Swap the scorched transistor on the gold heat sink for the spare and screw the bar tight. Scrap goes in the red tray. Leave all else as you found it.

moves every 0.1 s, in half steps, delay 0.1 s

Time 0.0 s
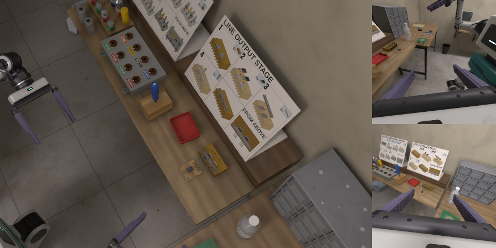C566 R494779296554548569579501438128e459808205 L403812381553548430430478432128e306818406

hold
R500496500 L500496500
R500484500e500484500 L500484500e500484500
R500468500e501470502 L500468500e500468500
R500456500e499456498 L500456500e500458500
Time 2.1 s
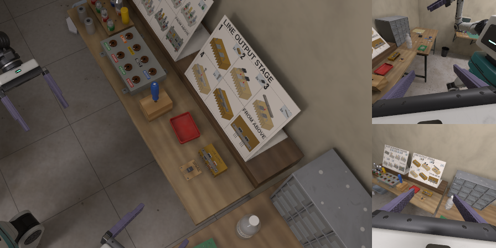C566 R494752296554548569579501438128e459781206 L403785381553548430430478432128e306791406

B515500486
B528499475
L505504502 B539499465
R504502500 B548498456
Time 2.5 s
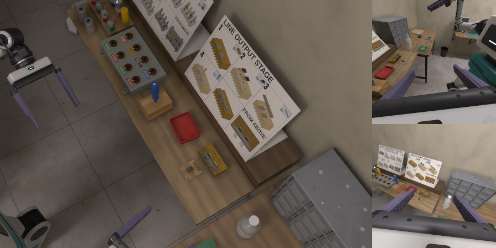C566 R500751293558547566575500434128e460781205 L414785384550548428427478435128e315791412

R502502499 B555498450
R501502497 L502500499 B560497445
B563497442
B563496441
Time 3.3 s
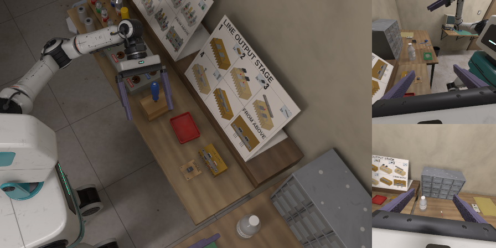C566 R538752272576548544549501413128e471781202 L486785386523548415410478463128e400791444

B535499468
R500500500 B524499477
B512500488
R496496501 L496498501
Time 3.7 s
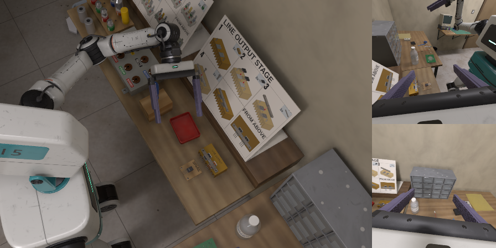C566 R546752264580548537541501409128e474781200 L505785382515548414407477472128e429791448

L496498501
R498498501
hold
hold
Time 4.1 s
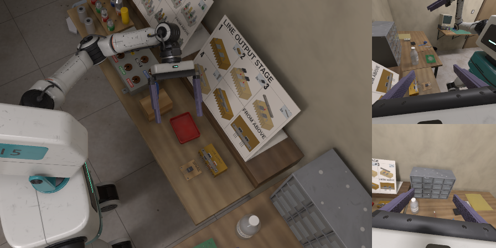C566 R546751264580548537541501409128e474781200 L504785382515548414407478471128e430791449

hold
hold
R497508510501498502500 L497502510507502502462
R494518524501496504500 L495506521516502502500
R491530538502494506500 L489510532525504503500
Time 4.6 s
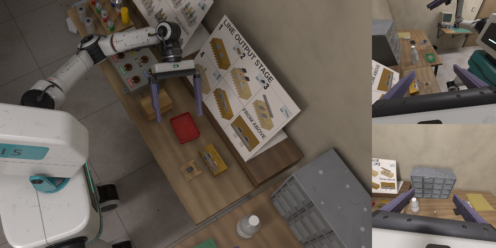C566 R546753266579548538542501409128e474781200 L504785384514551415407478471128e431790449

R487540550503492507500 L481512544534506504500
R482552565504490509500 L473514558545508506500
R478560577502488512500 L464516568553508505500e502442510
R477566584503486514500 L458518574558510505500e485430517
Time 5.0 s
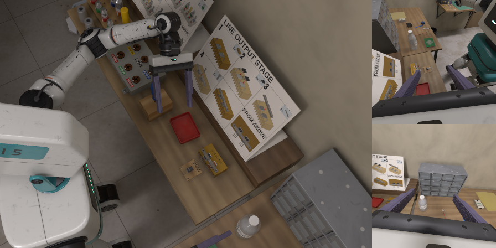C566 R542763278574552543548506412128e475783201 L500788394508574433406484470090e432782450

R476566587503486514500 L454516580560510505500
R476568587502488512500 L453514583558508505500
R476568587501490513500 L456514581555506504500
R476568587501492513500 L464512574548504503500e452416514
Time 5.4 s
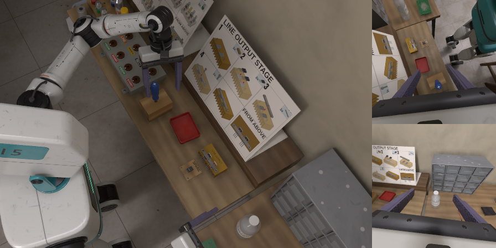C566 R537778297564558550554512417128e479783204 L489792412502596471404494471090e429770453

R478568586499494513500 L471510563540504504500e449416513
R477570584496496512500 L473510553531500503500e462446506
R477570584495498510500 L484510536520500501500e477472502
R479570583495500510500 L492504518509500501500
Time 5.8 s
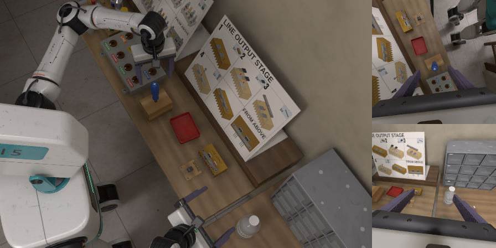C566 R532793316556565551556516419128e492792218 L483794425500600498404500472090e421757455

R480568581493500509500
R482570580490502508500 L500500500
R484570581490504506500
R482570582488504502500
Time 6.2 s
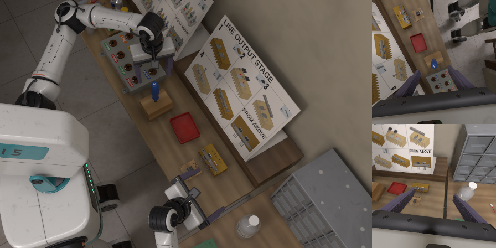C566 R528809334552572546554515417128e501801238 L483794426500600500404500472090e419755455

R482568582487504501500e522506584
R485564579489504500500e523484575
R488560573489502498500e523470570
R488552563490500497500e518472562
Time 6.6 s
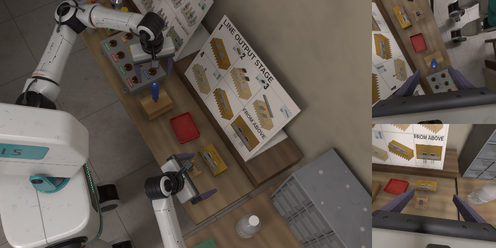C566 R525824352553576537551507414128e506802258 L483794426500600500404500472090e419755455

R491542553492498497500e511476551
R494530539495498498500e508478538
R497520525497500499500e505486524
R498510511
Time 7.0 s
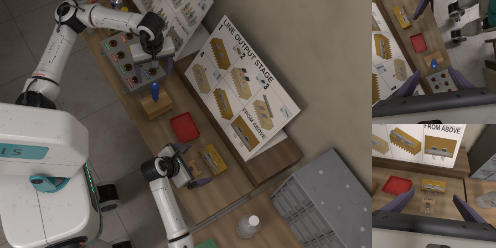C566 R523832363555576533551500414128e509797270 L483794426500600500404500472090e419755455

hold
hold
hold
R505512502501498497500 L500508500500506500480
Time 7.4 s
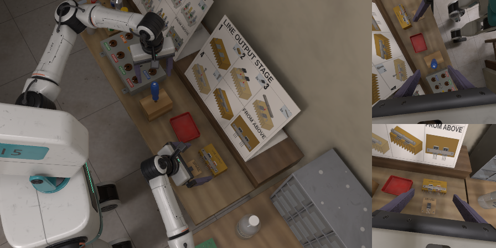C566 R523833364555577533551500414128e509796272 L483794426500600500404500472090e419755455

R511524506502500495500 L500516500500512500500e494496500
R518536508505500492500 L500526500500518500500e490496502
R521544511505500492500 L500532500500522500500
R524542512504500494500 L499542498499526498500
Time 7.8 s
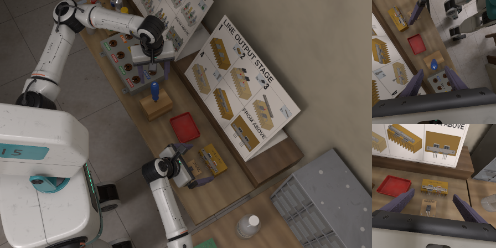C566 R526839365559573535551500414128e508799271 L483799426500600500402500482070e418755455

R520538514502500495500 L500548500497526499500
R517530511503500497500 L500552500498516501500
R516524509 L502558499500506500500
R517522506 L501560497
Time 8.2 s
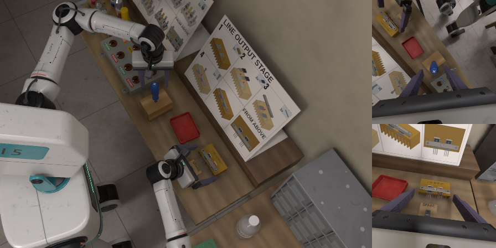C566 R530847368561571536551500414128e506803270 L483810426500600499400500497070e416759456

R512518508 L500558500
R507510506 L500546500
L500532500
L500518500
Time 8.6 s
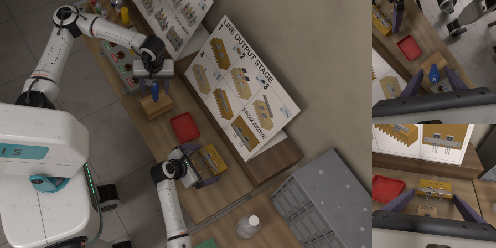C566 R532850369561571536551500414128e506804271 L483821426500600499400500498070e415763457

hold
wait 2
R500500500500500500460 L500498500500500500460
R500500500500500500460 L500498500500500500460
R500500500500500500460 L500500500500500500460
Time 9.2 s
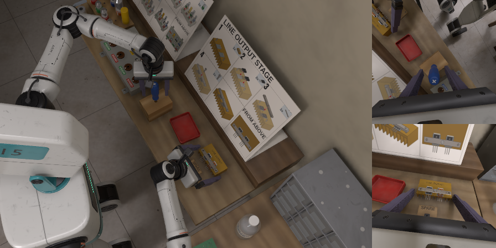C566 R532850369561571536551500414128e506804271 L483822426500600499400500497070e415764457

hold
R500500500500500500460 L500500500500500500460
R500500500500500500490 L500500500500500500468
R500500500500500500490
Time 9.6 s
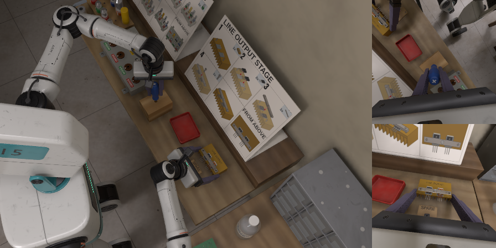C566 R532850369561571536551500414112e506804271 L483822426500600499400500497030e415764457

R500500500500500500490
hold
hold
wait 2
L500482500
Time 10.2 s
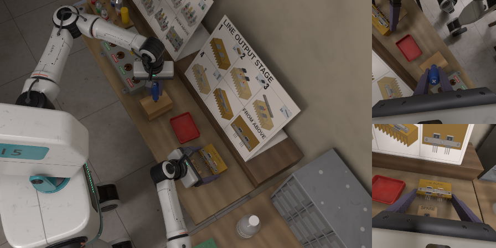C566 R532850369561571536551500414112e506804271 L483822426500600499400500497027e415764457

L500462500
L500444500e503474497
L500430500
L498424501
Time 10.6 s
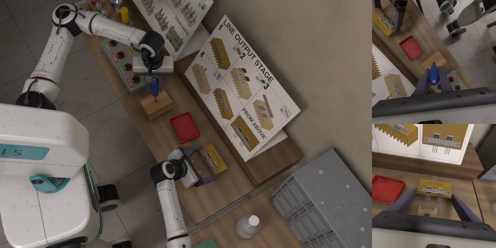C566 R532850369561571536551500414112e506804271 L483813426501600499400501497027e415761457

L502426499500502500500
L518434485500516500500
L534446465500532500500e548466481
L553472447502548499500e562462472
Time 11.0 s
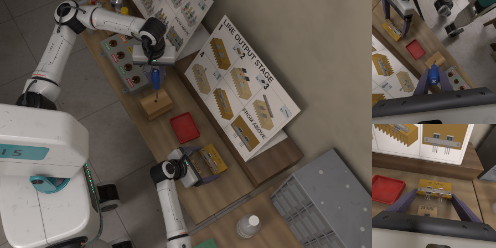C566 R532850369561571536551500414112e506804271 L485798423501600499400501506027e419756455

L567496435502560499500e574470463
L572508431500566500500
L573506429500568500500
L573506429501568497500
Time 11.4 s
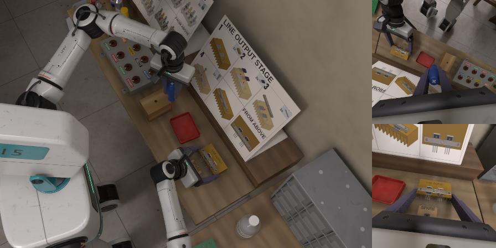C566 R532850369561571536551500414112e506804271 L500796409499600499413500550027e435749447

L571506429501566497500
L569508430499564498500
L568510431499562498500
L561512436499556498500
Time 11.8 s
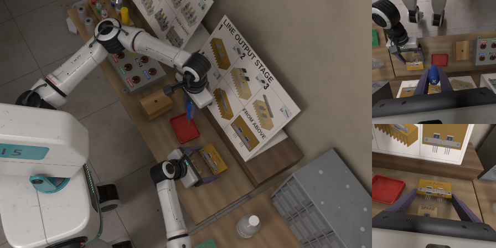C566 R532850369561571536551500414112e506804271 L515798393499600500448500586027e453749434

L551516439499546498500
L543520445501536497500
L536522449501530497500
L531522454499526498500
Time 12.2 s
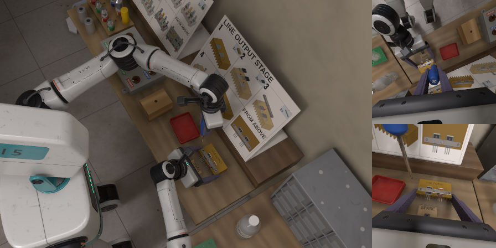C566 R532850369561571536551500414112e506804271 L526802380499600500480500598027e463751420

L528522457499524498500
L525518460499520498500
L520514469500516500500
L511508483
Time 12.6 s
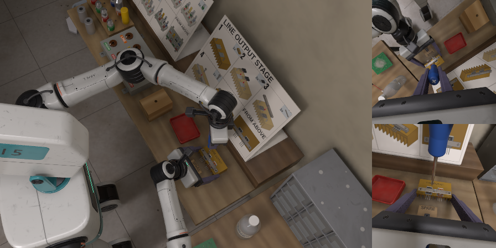C566 R532850369561571536551500414112e506804271 L532806371500600500497500600027e469753410

hold
L500500500499500498500
hold
hold
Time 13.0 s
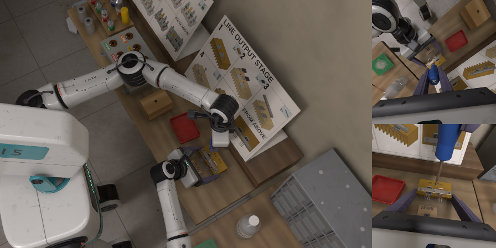C566 R532850369561571536551500414112e506804271 L533807370500600500499500600027e470753408

L499508498500504500500
L499518498502508499500
L500522500502506499500
L500520500
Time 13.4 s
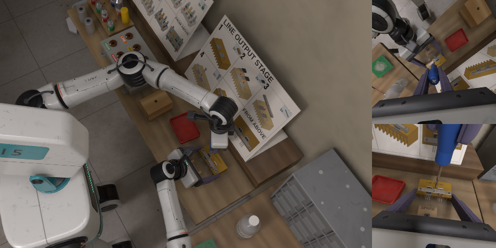C566 R532850369561571536551500414112e506804271 L533810369500600500503500600027e470754408

L500518500
L500516500
L500510500500492500500
L500504500500482500500
